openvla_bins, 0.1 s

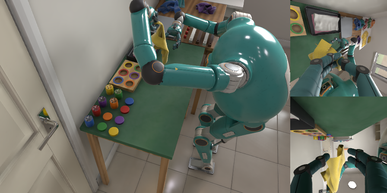R 144 -308 1424, -33 85 -41, 94 26 -21, 44, tips 0 -31 145, 12 30 147, -12 30 146. L 52 -368 1198, 34 -1 94, 35 -93 -13, 0, tips 0 2 143, 12 -1 144, -12 -4 146. Base. Camera 1009, 1 -65 -76

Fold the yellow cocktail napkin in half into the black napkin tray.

128 128 128 128 128 128 89 128 128 128 128 128 128 128 128 128 128 128 128 128 128 128 0 128 128 128 128 128 128 128 128 128 128 128 128
